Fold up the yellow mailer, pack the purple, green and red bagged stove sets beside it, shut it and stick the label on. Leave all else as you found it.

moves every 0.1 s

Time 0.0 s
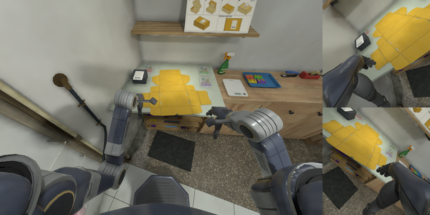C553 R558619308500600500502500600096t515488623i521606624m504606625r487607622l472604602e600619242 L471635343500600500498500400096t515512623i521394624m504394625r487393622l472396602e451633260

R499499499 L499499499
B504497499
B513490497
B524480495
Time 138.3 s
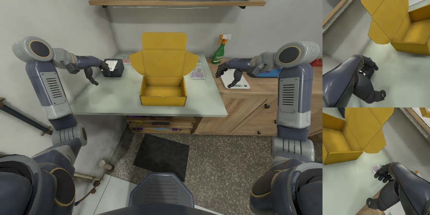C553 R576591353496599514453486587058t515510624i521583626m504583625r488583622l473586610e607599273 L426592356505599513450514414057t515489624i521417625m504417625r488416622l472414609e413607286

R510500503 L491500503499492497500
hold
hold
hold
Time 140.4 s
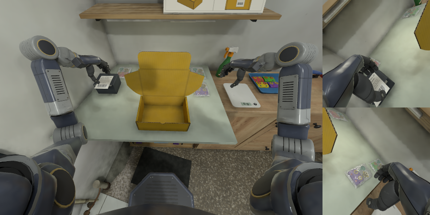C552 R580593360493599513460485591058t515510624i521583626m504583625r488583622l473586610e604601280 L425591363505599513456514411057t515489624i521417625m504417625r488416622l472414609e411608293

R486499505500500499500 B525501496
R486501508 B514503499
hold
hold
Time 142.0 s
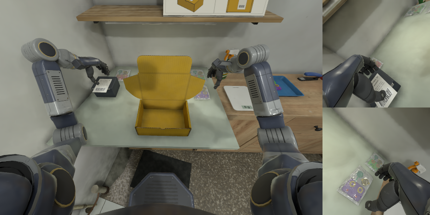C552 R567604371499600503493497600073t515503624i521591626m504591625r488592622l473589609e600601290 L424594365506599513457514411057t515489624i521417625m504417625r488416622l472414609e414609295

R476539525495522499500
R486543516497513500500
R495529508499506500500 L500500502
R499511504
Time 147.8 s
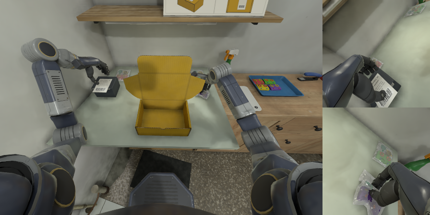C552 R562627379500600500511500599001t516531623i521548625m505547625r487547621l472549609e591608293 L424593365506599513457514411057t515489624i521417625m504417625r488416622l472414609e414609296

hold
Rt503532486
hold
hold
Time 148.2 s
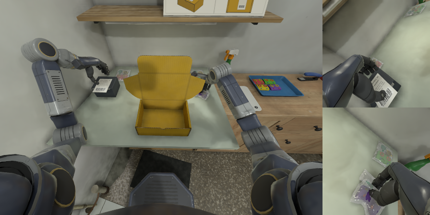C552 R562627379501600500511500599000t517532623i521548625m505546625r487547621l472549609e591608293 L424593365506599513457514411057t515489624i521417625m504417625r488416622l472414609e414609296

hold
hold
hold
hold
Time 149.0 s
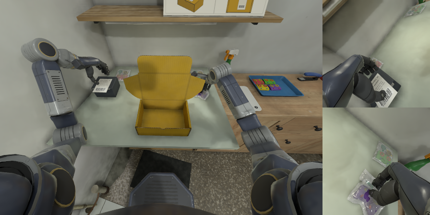C552 R562627379500600500511500599000t518532623i521548625m505545624r487547621l472549609e591608293 L424593365506599513457514411057t515489624i521417625m504417625r488416622l472414609e414609296

hold
hold
hold
hold
hold
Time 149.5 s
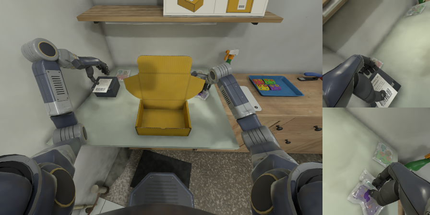C552 R562627379500600500511500599000t518532623i521548625m505545624r487546621l472549609e591608293 L424593365506599513457514411057t515489624i521417625m504417625r488416622l472414609e414609296

hold
hold
hold
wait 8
R500498503
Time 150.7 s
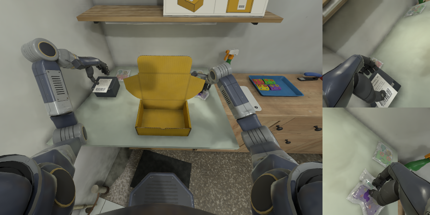C552 R562627379500600500511500599000t518532623i521548625m505545624r487546621l472549609e591608293 L424593365506599513457514411057t515489624i521417625m504417625r488416622l472414609e414609296

R501490502
R507483498
R514479492
R519478489e520496486
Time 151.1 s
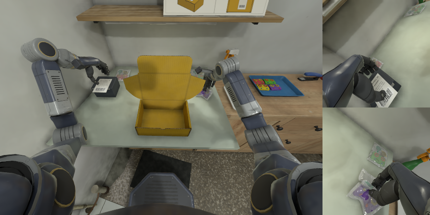C552 R566618376500600500511500599000t518532623i521548625m505545624r487546621l472549609e593605293 L424593364506599513457514411057t515489624i521417625m504417625r488416622l472414609e414609295

R520480486t501532486
R516485475499495500500
R512490463499490500500
R510493454500488500500
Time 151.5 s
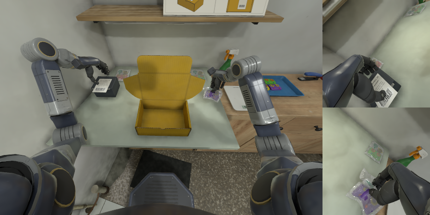C552 R572612362501600500502500600000t519534623i521550625m505546625r487547621l472549609e599606286 L424593365506599513457514411057t515489624i521417625m504417625r488416622l472414609e414609295

R508494449500487500500i497478489e515516456
R507495447499486501500e513515455
R506495448499484501500e509514457
R497489451499477500500e510506465
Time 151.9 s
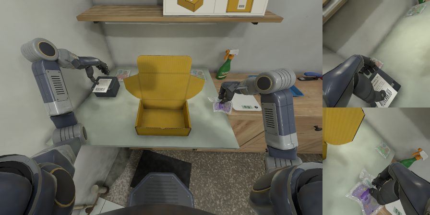C552 R575608339500600501479499598000t519535623i522551626m505546625r487547621l472549609e603613270 L424593365506599513457514411057t515489624i521417625m504417625r488416622l472414609e414609296

R487482454499469500500e520491470
R482480455499465500500e528478469
R479480457498465500500e531470470
R466484471498464501500e526467486
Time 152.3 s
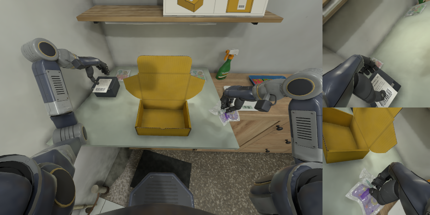C552 R567599319502600501435500576000t519535623i522551626m505546625r487547621l472549609e613605261 L424593365506599513457514411057t515489624i521417625m504417625r488416622l472414609e414609296

R453489485498463501500e515473509
R447491493499463501500e503480528
R449491496499465501500e496485535
R468495499499478501500e498489520
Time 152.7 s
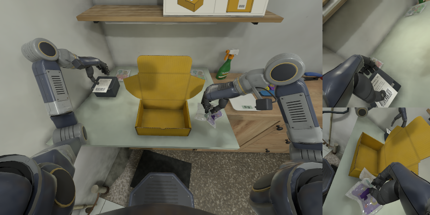C552 R546595315502600501406501533000t519535623i522551626m505546625r487547621l472549609e615595274 L424594365506599513457514411057t515489624i521417625m504417625r488416622l472414609e414609295

R489498501e501497502
Re503501493
hold
hold
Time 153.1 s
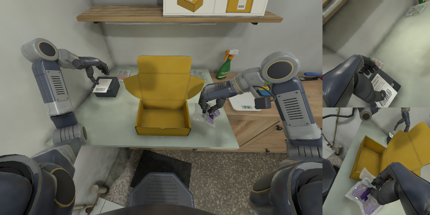C552 R545595315501600500405501531000t519535623i522551626m505546625r487547621l472549609e613595277 L424593365506599513457514411057t515489624i521417625m504417625r488416622l472414609e414609296

hold
hold
R499500503
hold
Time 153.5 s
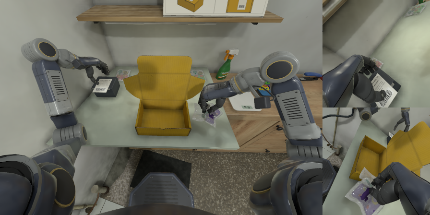C552 R545595315501600500405501531000t519535623i522551626m505546625r487547622l472549609e613595277 L424593365506599513457514411057t515489624i521417625m504417625r488416622l472414609e414609296

hold
hold
hold
hold
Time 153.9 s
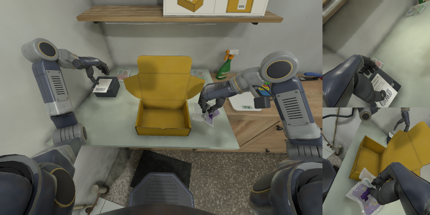C552 R545595315501600500405501531000t519535623i522551626m505546625r487547622l472549609e613595277 L424593365506599513457514411057t515489624i521417625m504417625r488416622l472414609e414609296

hold
hold
hold
hold
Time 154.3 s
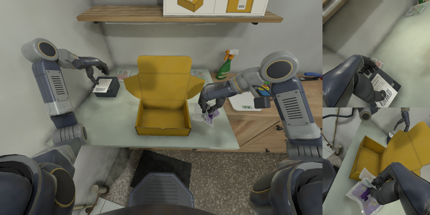C552 R545595315501600500405501531000t520535623i522551626m505546625r487547622l472549609e613595277 L424593365506599513457514411057t515489624i521417625m504417625r488416622l472414609e414609296

hold
hold
hold
hold
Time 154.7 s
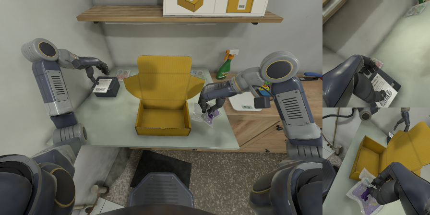C552 R545595315501600500405501531000t520535623i522551626m505546625r487547621l472549609e613595277 L424593365506599513457514411057t515489624i521417625m504417625r488416622l472414609e414609296

hold
hold
hold
hold
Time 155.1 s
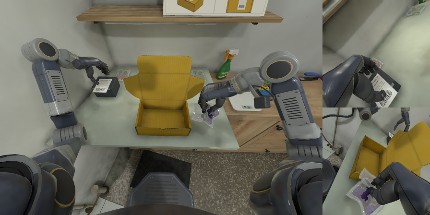C552 R545595315501600500405501531000t520535623i522551626m505546625r487547621l472549609e613595277 L424593365506599513457514411057t515489624i521417625m504417625r488416622l472414609e414609296

hold
hold
hold
hold
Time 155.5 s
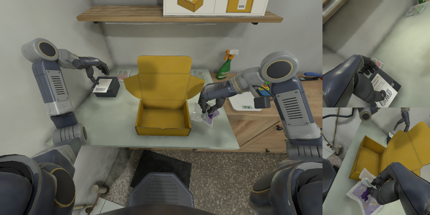C552 R545595315501600500405501531000t520535623i522551626m505546625r487547621l472549609e613595277 L424593365506599513457514411057t515489624i521417625m504417625r488416622l472414609e414609296

hold
hold
hold
hold
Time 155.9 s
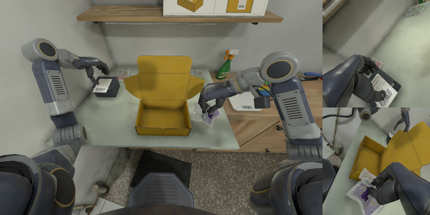C552 R545595315501600500405501531000t521535623i522551626m505546625r487547621l472549609e613595277 L424593365506599513457514411057t515489624i521417625m504417625r488416622l472414609e414609296

hold
hold
hold
hold
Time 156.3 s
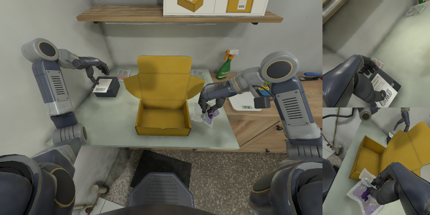C552 R545595315501600500405501531000t521535623i522551626m505546625r487546621l472549609e613595277 L424593365506599513457514411057t515489624i521417625m504417625r488416622l472414609e414609296

hold
hold
hold
hold
hold
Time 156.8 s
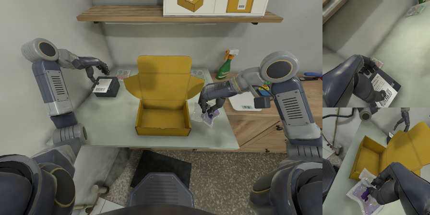C552 R545595315501600500405501531000t521535623i522551626m505546625r487546621l472549609e613595277 L424593365506599513457514411057t515489624i521417625m504417625r488416622l472414609e414609296

R477501508500496501500
R453502513500492501500
R443502515500491500500e483483539
R444502516500492500500e479482538
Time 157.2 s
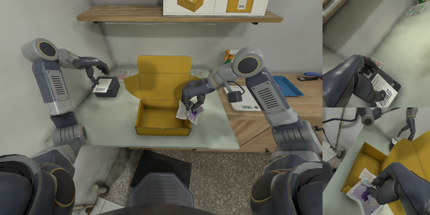C552 R526596319501600500402501521000t521535623i522551626m505546625r487546621l472549609e607592289 L424594365506599513457514411057t515489624i521417625m504417625r488416622l472414609e414609295

R446504514500492501500e475486535
R450508513500493501500e473490530
R459516511500496501500e479497519
R469524509e485504509
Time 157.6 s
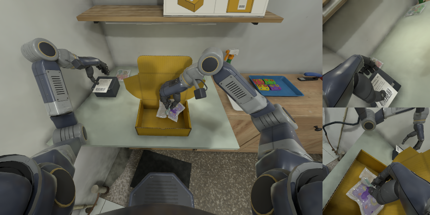C552 R506601324501600500401501512000t521535623i522551626m505545625r487546621l472549609e595589303 L424594365506599513457514411057t515489624i521417625m504417625r488416622l472414609e414609295

R481530506e494512499
R492533503e501515491
R498534502e505517487
R500534502e506517485
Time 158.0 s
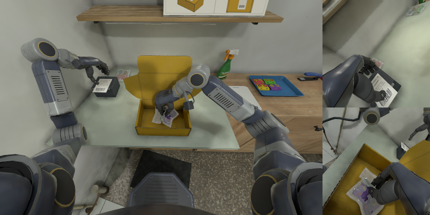C552 R502615324501600500401501513000t521535623i522551626m505545625r487546621l472549609e592596301 L424593365506599513457514411057t515489624i521417625m504417625r488416622l472414609e414609296

R500535503e506517484
R500533503e505515485
R500521502
hold
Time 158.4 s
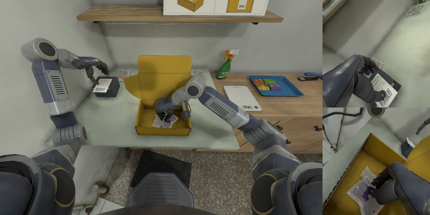C552 R502625324500600500401500513000t522535623i522551626m505546625r487547621l472549609e593602296 L424593365506599513457514411057t515489624i521417625m504417625r488416622l472414609e414609295

hold
hold
hold
Rt498526488i497480490m500494496r500502501l499502501
Rt496508497i499499499m498511501r499513503l496513503
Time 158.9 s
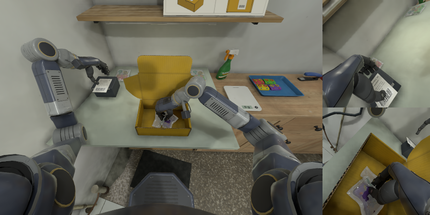C552 R502625324500600500401500513000t521536622i522552626m505547625r487548622l471550610e593602296 L424593365506599513457514411057t515489624i521417625m504417625r488416622l472414609e414609296

Rt494481503i500526502m498530503r497536502l497531502
Rt494468502i500538500m499538501r498542500l502533499
Rt496466501i499532498m500532499r501532497l502525497
Rt498477499i499525495m501522497r504519496l501513497
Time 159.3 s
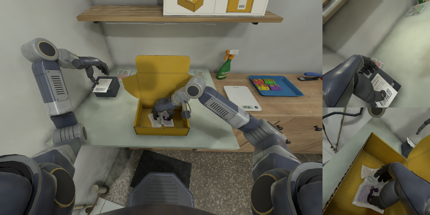C552 R502625324500600500401500513054t514515625i521588626m504580625r487589622l471587610e593602296 L424593365506599513457514411057t515489624i521417625m504417625r488416622l472414609e414609296

Rt500480499i499511497m501522497r503513496l502508497
Rt501480498i500502500m500523498r501504499l502504498
Rt501479497i500496501m500522498r499497501
Rt502478497m499521499r498495502
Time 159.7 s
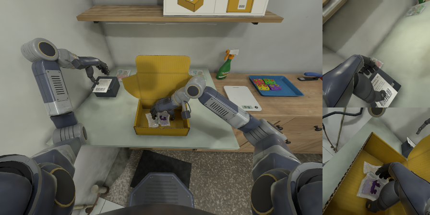C552 R502625324500600500401500513082t514498623i521594625m504595623r488597620l473589609e593602296 L424593365506599513457514411057t515489624i521417625m504417625r488416622l472414609e414609296

Rt501488499m499517500r499495501
R500502502t500505502i500496501m500511500r499493501
Rt500510502i500495501r500492501
Ri500494501m501507500r500492501
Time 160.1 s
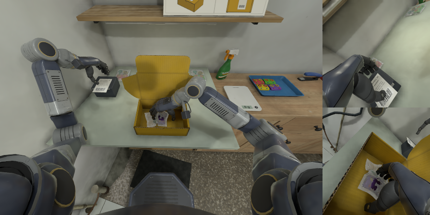C552 R502625324500600500401500513082t515500624i521594625m504597624r487595621l473589609e593602296 L424593365506599513457514411057t515489624i521417625m504417625r488416622l472414609e414609296

Rt500504500i500493501m501506501r500492501
Rm501506501
Ri499494501m501505501r501493501
Rm500505500r501494500
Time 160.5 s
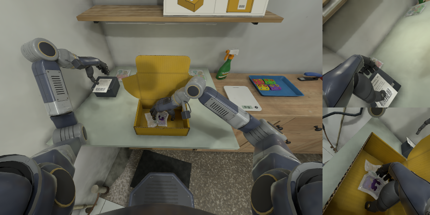C552 R502625324500600501401500513076t515502624i522591626m504595625r487591622l473589609e593602296 L424593365506599513457514411057t515489624i521417625m504417625r488416622l472414609e414609296

Rm500504500
hold
R500500502i499497500m501503500
R500493502m500495500r500501500
